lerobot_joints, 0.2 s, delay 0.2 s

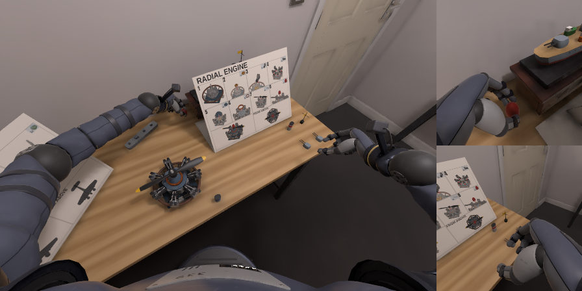R joints -27 58 19 134 39 -55 82, 449 -331 172, 35 51 -79, 82 -58 0, 21, tips 15 22 124, 15 72 125, 7 43 74, -10 40 66, -21 39 60. L joints 58 32 -70 68 44 -38 71, 715 156 58, 15 -47 -87, -96 -29 0, 21, tips 15 -28 124, 24 -63 126, 7 -65 125, -10 -41 58, -22 -41 52. Torso joints 744. Base. Head 0 54. Camera 123 -1 625, 58 0 -81, 0 -100 0
{"right_j1.pos": -26.9, "right_j2.pos": 58.3, "right_j3.pos": 19.0, "right_j4.pos": 134.0, "right_j5.pos": 39.1, "right_j6.pos": -55.3, "right_j7.pos": 81.9, "right_grip.pos": 22, "right_thumb_x.pos": 15.5, "right_thumb_y.pos": 21.6, "right_thumb_z.pos": 124.4, "right_index_x.pos": 15.1, "right_index_y.pos": 72.2, "right_index_z.pos": 125.5, "right_middle_x.pos": 6.6, "right_middle_y.pos": 43.4, "right_middle_z.pos": 74.0, "right_ring_x.pos": -9.9, "right_ring_y.pos": 40.4, "right_ring_z.pos": 65.7, "right_little_x.pos": -21.5, "right_little_y.pos": 39.3, "right_little_z.pos": 59.6, "left_j1.pos": 57.8, "left_j2.pos": 32.1, "left_j3.pos": -70.4, "left_j4.pos": 68.4, "left_j5.pos": 44.4, "left_j6.pos": -38.2, "left_j7.pos": 71.5, "left_grip.pos": 22, "left_thumb_x.pos": 15.1, "left_thumb_y.pos": -27.9, "left_thumb_z.pos": 124.2, "left_index_x.pos": 24.0, "left_index_y.pos": -63.2, "left_index_z.pos": 125.5, "left_middle_x.pos": 6.6, "left_middle_y.pos": -64.7, "left_middle_z.pos": 125.2, "left_ring_x.pos": -10.2, "left_ring_y.pos": -41.4, "left_ring_z.pos": 57.6, "left_little_x.pos": -21.6, "left_little_y.pos": -40.8, "left_little_z.pos": 52.2, "t1.pos": 743.6, "forward.pos": 0.0, "left.pos": 0.0, "turn_left.pos": 0.0, "pan.pos": 0.0, "tilt.pos": 54.5}

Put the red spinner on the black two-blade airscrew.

{"right_j1.pos": -27.0, "right_j2.pos": 58.3, "right_j3.pos": 19.2, "right_j4.pos": 134.1, "right_j5.pos": 39.1, "right_j6.pos": -55.4, "right_j7.pos": 82.0, "right_grip.pos": 22, "right_thumb_x.pos": 15.6, "right_thumb_y.pos": 21.4, "right_thumb_z.pos": 124.4, "right_index_x.pos": 15.1, "right_index_y.pos": 72.1, "right_index_z.pos": 125.4, "right_middle_x.pos": 6.6, "right_middle_y.pos": 43.7, "right_middle_z.pos": 73.9, "right_ring_x.pos": -9.9, "right_ring_y.pos": 40.4, "right_ring_z.pos": 65.5, "right_little_x.pos": -20.8, "right_little_y.pos": 39.4, "right_little_z.pos": 59.1, "left_j1.pos": 55.9, "left_j2.pos": 41.3, "left_j3.pos": -68.9, "left_j4.pos": 88.6, "left_j5.pos": 36.1, "left_j6.pos": -49.2, "left_j7.pos": 85.5, "left_grip.pos": 6, "left_thumb_x.pos": 16.1, "left_thumb_y.pos": -37.4, "left_thumb_z.pos": 122.2, "left_index_x.pos": 23.6, "left_index_y.pos": -58.5, "left_index_z.pos": 124.0, "left_middle_x.pos": 6.1, "left_middle_y.pos": -60.9, "left_middle_z.pos": 123.6, "left_ring_x.pos": -10.5, "left_ring_y.pos": -41.6, "left_ring_z.pos": 57.4, "left_little_x.pos": -21.7, "left_little_y.pos": -41.8, "left_little_z.pos": 51.6, "t1.pos": 743.0, "forward.pos": -0.1, "left.pos": 0.0, "turn_left.pos": 0.0, "pan.pos": 0.1, "tilt.pos": 54.5}
